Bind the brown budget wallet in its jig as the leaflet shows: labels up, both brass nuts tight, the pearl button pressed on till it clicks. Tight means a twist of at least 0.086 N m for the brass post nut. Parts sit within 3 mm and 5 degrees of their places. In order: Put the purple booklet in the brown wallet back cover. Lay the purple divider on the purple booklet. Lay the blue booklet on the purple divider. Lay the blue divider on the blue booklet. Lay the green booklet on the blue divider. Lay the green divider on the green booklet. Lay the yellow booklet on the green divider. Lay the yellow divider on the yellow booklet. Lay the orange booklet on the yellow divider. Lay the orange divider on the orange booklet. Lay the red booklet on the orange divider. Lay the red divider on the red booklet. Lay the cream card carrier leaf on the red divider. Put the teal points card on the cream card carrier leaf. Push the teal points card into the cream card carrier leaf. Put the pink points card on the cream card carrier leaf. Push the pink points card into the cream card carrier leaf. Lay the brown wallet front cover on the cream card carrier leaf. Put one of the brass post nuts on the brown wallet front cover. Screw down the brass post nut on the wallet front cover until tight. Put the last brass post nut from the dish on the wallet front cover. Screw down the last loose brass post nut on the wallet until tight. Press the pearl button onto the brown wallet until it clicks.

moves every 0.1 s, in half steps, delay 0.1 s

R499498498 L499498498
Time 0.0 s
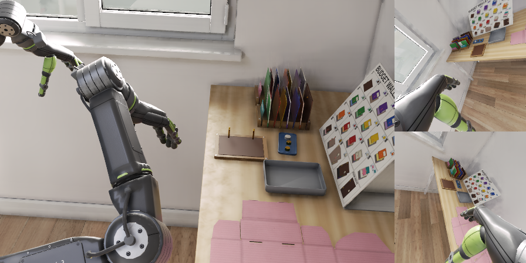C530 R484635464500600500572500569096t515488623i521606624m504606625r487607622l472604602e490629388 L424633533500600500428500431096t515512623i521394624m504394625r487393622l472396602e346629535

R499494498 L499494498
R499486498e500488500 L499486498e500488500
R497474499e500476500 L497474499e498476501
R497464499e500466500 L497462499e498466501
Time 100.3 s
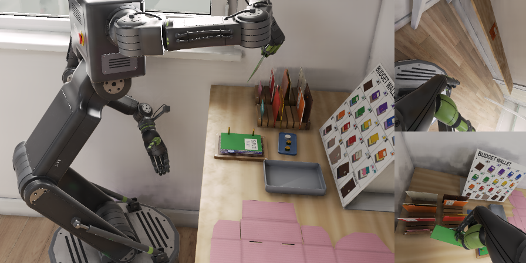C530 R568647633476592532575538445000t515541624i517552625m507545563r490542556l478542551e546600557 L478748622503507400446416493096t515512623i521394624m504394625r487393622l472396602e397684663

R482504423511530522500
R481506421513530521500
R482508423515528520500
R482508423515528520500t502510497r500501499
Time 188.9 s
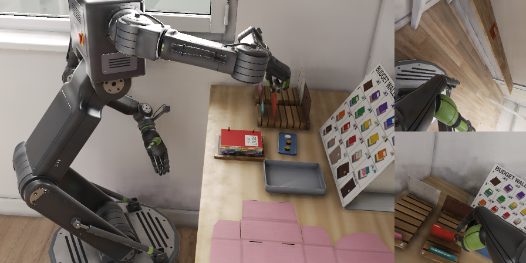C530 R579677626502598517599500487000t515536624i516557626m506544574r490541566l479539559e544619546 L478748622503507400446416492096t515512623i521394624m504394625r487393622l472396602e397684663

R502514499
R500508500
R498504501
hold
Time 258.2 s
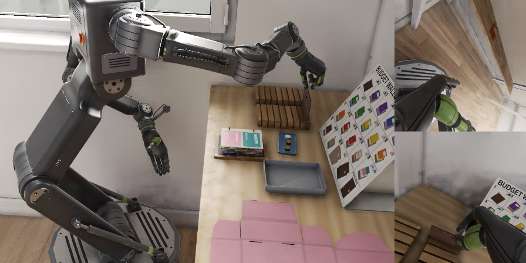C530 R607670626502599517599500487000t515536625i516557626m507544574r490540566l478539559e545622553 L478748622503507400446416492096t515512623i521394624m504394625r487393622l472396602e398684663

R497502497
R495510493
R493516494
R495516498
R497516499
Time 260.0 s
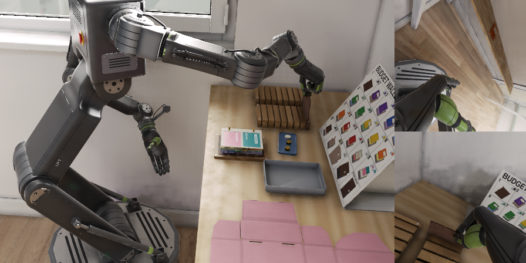C530 R607676625502599517599500487000t515538625i517551625m507544573r490540565l479539558e544625552 L478748622503507400446416492096t515512623i521394624m504394625r487393622l472396602e398684663

R497458499t502516494m500500497r500500497l501501498
R497442499m500500497l501501498
R497426499m500500497r500500497l500500498
R494414496501502502500i501491496m500500497r500500497l500500498
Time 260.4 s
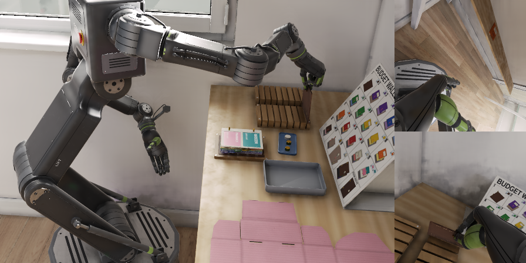C530 R607669625502599517599500487000t515538625i517550625m507544569r490540561l479540555e545621552 L478748622503507400446416492096t515512623i521394624m504394625r487393622l472396602e397684663

R487412490500504504500
R478422479499510509500t502517494m500500497r500501498l500501498
R472440468502516514500
R466458460504522520500
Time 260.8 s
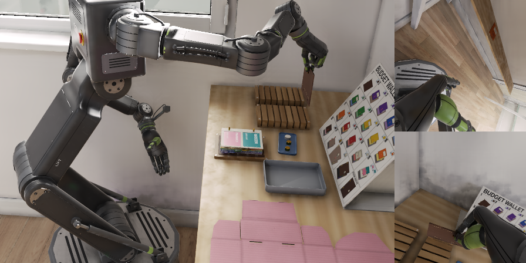C530 R604651622500599517598503483000t514538625i517550625m507544565r490540558l479540553e545613550 L478748622503507400446416492096t515512623i521394624m504394625r487393622l472396602e397684663

R462474455503526523500m500501498r499501499l500501499
R459482452505528524500
R458490450505528524500
R458494450508528525500t503517494r500501499
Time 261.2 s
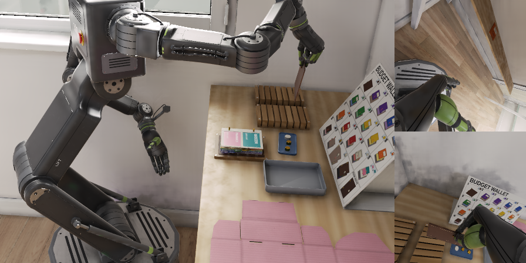C530 R596645613488597522592519465000t514538625i517550625m507545563r490541557l478541551e544610545 L478748622503507400446416492096t515512623i521394624m504394625r487393622l472396602e398684663

R458498450508530525500
R458500448510530524500
R456504449511528522500
R456506449511528522500
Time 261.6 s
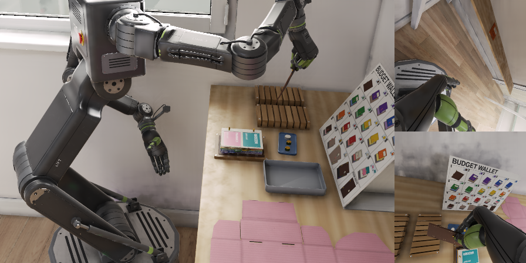C530 R587644602478592532578537449000t514538625i517550625m507545563r490542556l478542551e542611536 L478748622503507400446416492096t515512623i521394624m504394625r487393622l472396602e398684663

R456508449513528523500
R458508448515528520500
R458510448515528520500
R456512451516528519500
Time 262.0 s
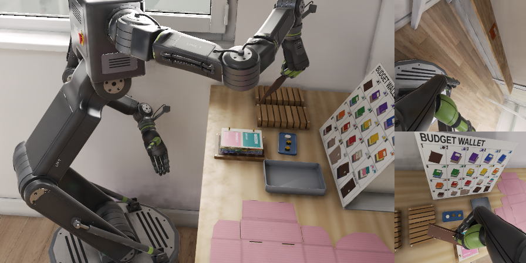C530 R578646591473584546559553439000t514538625i517550625m507545563r490542556l478542551e536613524 L478748622503507400446416492096t515512623i521394624m504394625r487393622l472396602e398684663

R456514451518528519500
R456516451517528517500
R456518451519528516500
R459520452520528513500t504518494i502492497r500501499
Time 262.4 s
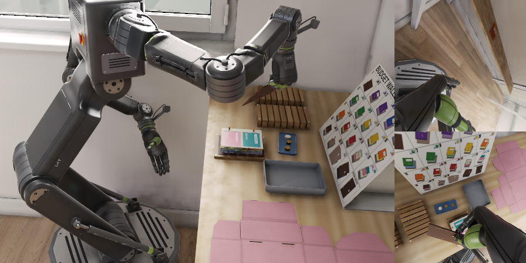C530 R569649581474574562537567436000t514538625i517550625m507545563r490542556l478542551e525614510 L478748621503507400446416492096t515512623i521394624m504394625r487393622l472396602e398684663

R459522452520528513500
R457526453520528513500
R458528454522528511500
R461530456523528508500
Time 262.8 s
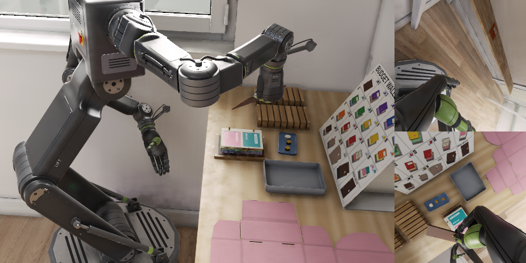C530 R559655570484559579514581443000t515539625i518551625m507545563r490543556l478542551e505607493 L478748621503507400446416492096t515512623i521394624m504394625r487393622l472396602e398684663

R461532456523528508500
R461536457523528508500e422462473
R462540459524528506500e427470480
R464544463524528506500
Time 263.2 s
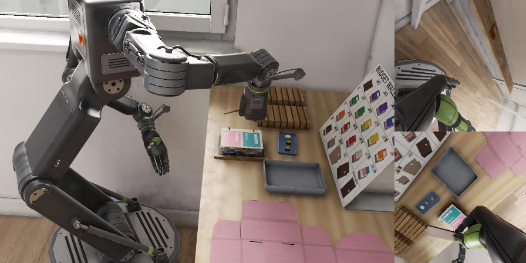C530 R551662561500543590498590457000t515539625i518551625m507545563r490543556l478542551e488599487 L478748621503507400445417492096t515512623i521394624m504394625r487393622l472396602e397684663

R467548466523526504500
R470558469520524503500
R474566472515520500500
R478568477511516500500
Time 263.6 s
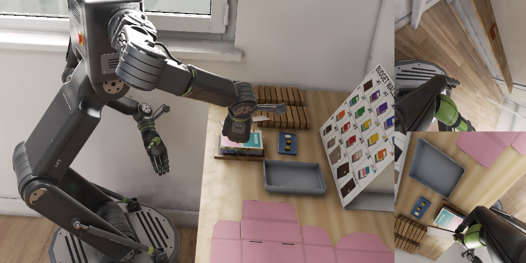C530 R545671554515529595490596472000t515539625i518551625m507545563r490543556l478542551e480596486 L478748621503507400445417492096t515512623i521394624m504394625r487393622l472396602e397684663

R485560484507510501500
R491544493503504501500
R497526499t505518494i500492497
R501512502500500500500
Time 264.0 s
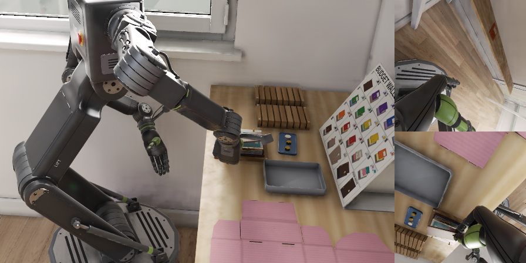C530 R541684550523523595488597479000t515539625i518551625m507545563r490543556l478542551e481599486 L478748621503507400445417492096t515512623i521394624m504394625r487393622l472396602e397684663

hold
hold
hold
hold
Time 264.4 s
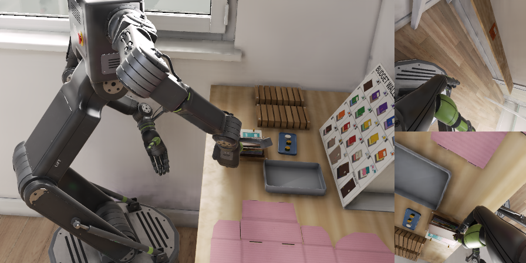C530 R541686550523523595488597479000t515538625i517551625m507545563r490543556l478542551e482600486 L478748621503507400445417492096t515512623i521394624m504394625r487393622l472396602e397684663

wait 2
R501498504
R502498506
hold
R501500504
hold
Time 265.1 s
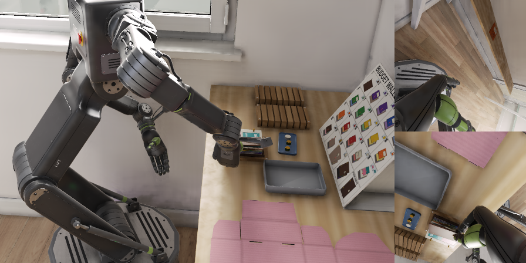C530 R542686550523523595488597479000t515539625i517551625m507545563r490543556l478542551e482600486 L478748621503507400445417492096t515512623i521394624m504394625r487393622l472396602e397684663

hold
R501498502503502501500
R501500502507502501500
R500502500512502504500
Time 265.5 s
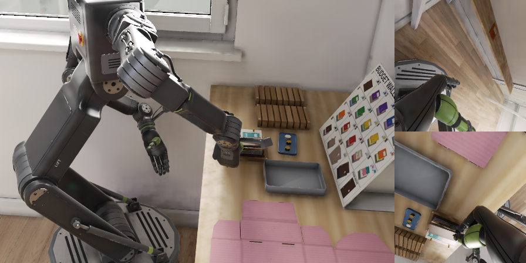C530 R542686550523522595488597481000t515539625i517551625m507545563r490543556l478542551e482600486 L478748621503507400445417492096t515512623i521394624m504394625r487393622l472396602e397684663

R500502500515504505500
R500502500512504504500
R501500502510502503500
R501500502
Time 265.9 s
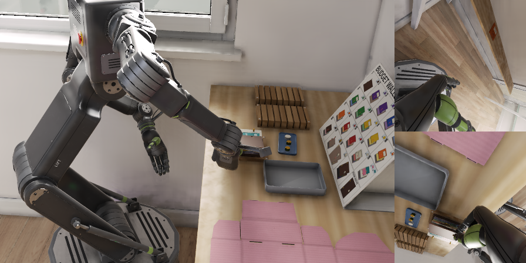C530 R541686550525514596485598490000t515539625i517551625m507545563r490543556l478542551e482602485 L478748621503507400445417492096t515512623i521394624m504394625r487393622l472396602e397684663

hold
hold
hold
hold
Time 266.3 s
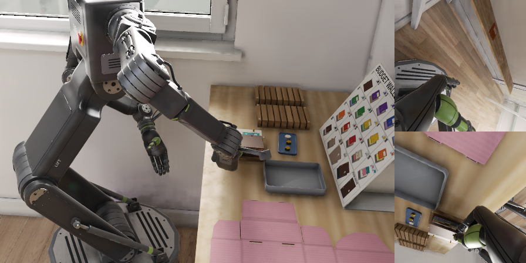C530 R541686550525512596484598492000t515539625i517551625m507545563r490543556l478542551e482603485 L478748621503507400445417492096t515512623i521394624m504394625r487393622l472396602e397684663

R503498512
R505498524
R508498536
R509498544502500499500
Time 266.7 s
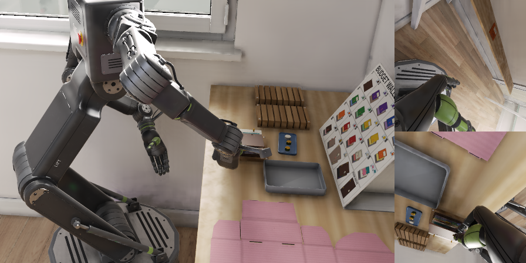C530 R542686553525512596484598492000t515539625i517551625m507545563r490543556l478542551e483603486 L478748621503507400445417492096t515512623i521394624m504394625r487393622l472396602e397684663

R510498546
R509498544
R508498536500498500500
R507498527
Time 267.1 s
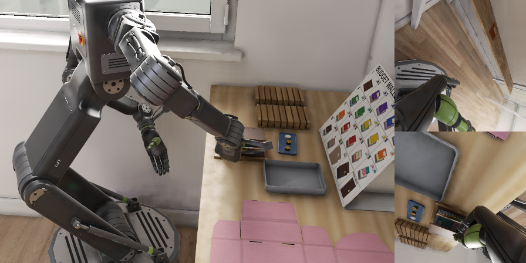C530 R544686562525511596485599493000t515539625i517551625m507545563r490543556l478542551e488605487 L478748621503507400445417492096t515512623i521394624m504394625r487393622l472396602e397684663

R502498516
hold
R501498502
hold
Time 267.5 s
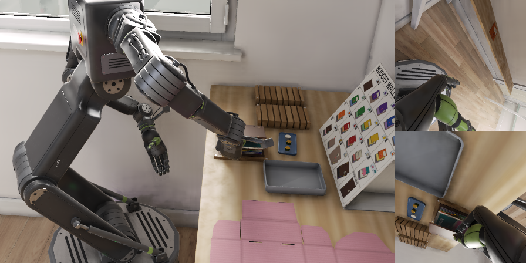C530 R545686564524511596485599493000t515539625i517551625m507545563r490543556l478542551e491605487 L478748621503507400445417492096t515512623i521394624m504394625r487393622l472396602e397684663

hold
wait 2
R499502503t504518493
R499504503
R501504502
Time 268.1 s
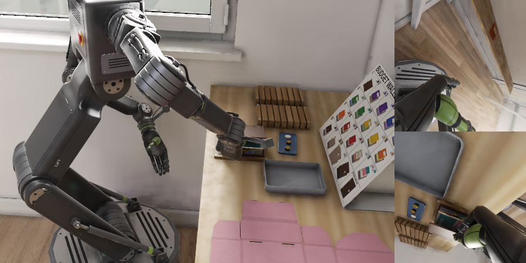C530 R545687564524511596485599493000t515539625i517551625m507545563r490543556l478542551e491605488 L478748621503507400445417492096t515512623i521394624m504394625r487393622l472396602e397684663

R501506504
R501506504
R501506502
R501506502
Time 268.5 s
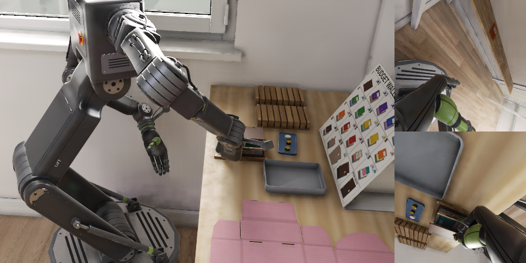C530 R545688565524511596485599493000t515539625i517551625m507545563r490543556l478542551e492606488 L478748621503507400445417492096t515512623i521394624m504394625r487393622l472396602e397684663

R500506504
R500506504
R501506504
R501504502
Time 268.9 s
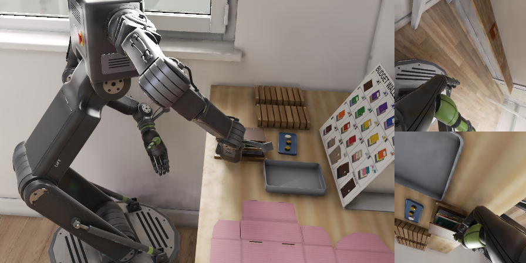C530 R545690565524511596485599493000t515539625i517551625m507545563r490543556l478542551e493607488 L478748621503507400445417492096t515512623i521394624m504394625r487393622l472396602e397684663

hold
hold
hold
R501498502494500500500t502509497i501496499
